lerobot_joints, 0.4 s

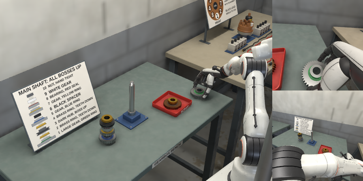R joints 47 48 74 43 49 -66, 684 -420 30, 18 38 -91, 92 -40 1, 65, tips 21 8 177, 21 124 178, 9 63 89, -14 60 80, -31 59 72. Torso joints 523. Base. Camera -439 1083 1202, 63 -56 -54, -66 -75 1
{"j1.pos": 47.2, "j2.pos": 47.8, "j3.pos": 74.2, "j4.pos": 42.7, "j5.pos": 49.4, "j6.pos": -66.1, "grip.pos": 47, "thumb_x.pos": 20.8, "thumb_y.pos": 8.0, "thumb_z.pos": 176.5, "index_x.pos": 21.2, "index_y.pos": 124.4, "index_z.pos": 178.4, "middle_x.pos": 8.9, "middle_y.pos": 63.4, "middle_z.pos": 89.2, "ring_x.pos": -14.4, "ring_y.pos": 60.2, "ring_z.pos": 79.6, "little_x.pos": -31.3, "little_y.pos": 59.2, "little_z.pos": 72.4, "t1.pos": 523.2, "forward.pos": 0.0, "left.pos": 0.0, "turn_left.pos": 0.0}

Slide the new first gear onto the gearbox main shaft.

{"j1.pos": 47.1, "j2.pos": 47.2, "j3.pos": 73.9, "j4.pos": 41.6, "j5.pos": 50.4, "j6.pos": -65.5, "grip.pos": 36, "thumb_x.pos": 24.8, "thumb_y.pos": 40.0, "thumb_z.pos": 174.5, "index_x.pos": 23.6, "index_y.pos": 92.5, "index_z.pos": 176.0, "middle_x.pos": 8.9, "middle_y.pos": 63.5, "middle_z.pos": 89.1, "ring_x.pos": -14.8, "ring_y.pos": 60.6, "ring_z.pos": 79.2, "little_x.pos": -30.8, "little_y.pos": 59.2, "little_z.pos": 72.5, "t1.pos": 523.7, "forward.pos": 0.1, "left.pos": 0.1, "turn_left.pos": 0.0}
